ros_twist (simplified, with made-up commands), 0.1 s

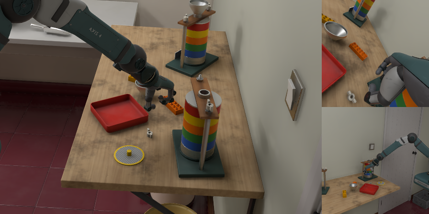R 484 496 97, 0 0 -100, 67 74 0, 18, tips 17 24 106, 17 70 107, 6 44 74. Base. Camera 654 -562 815, -13 82 -55, 98 19 5

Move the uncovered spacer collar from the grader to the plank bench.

twist: {linear: {x: 0.082, y: 0.077, z: 0.197}, angular: {x: 0.00, y: 0.00, z: 0.00}}
gripper: {position: 0.017}
thumb: {thumb_x: 0.000, thumb_y: 0.000, thumb_z: 0.000}
index: {index_x: 0.000, index_y: 0.000, index_z: 0.000}
middle: {middle_x: 0.000, middle_y: 0.000, middle_z: 0.000}
cmd_vel: {linear: {x: 0.000, y: 0.000}, angular: {z: 0.00}}
